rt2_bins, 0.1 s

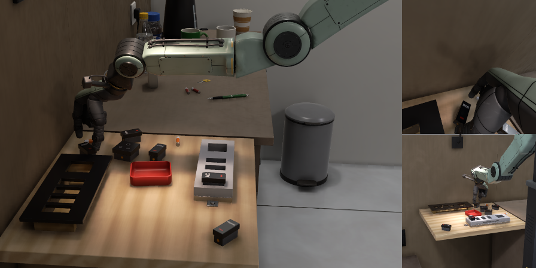R 865 11 54, 12 13 -98, 73 -68 0, 44, tips 20 13 149, 19 99 150, 8 52 89, -13 48 80. Base. Camera 393 1212 625, 14 -90 -40, -99 -16 2

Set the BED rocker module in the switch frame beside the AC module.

0 128 128 123 128 128 129 160 128 129 129 128 128 128 128 128 128 128 128 128 128 128 128
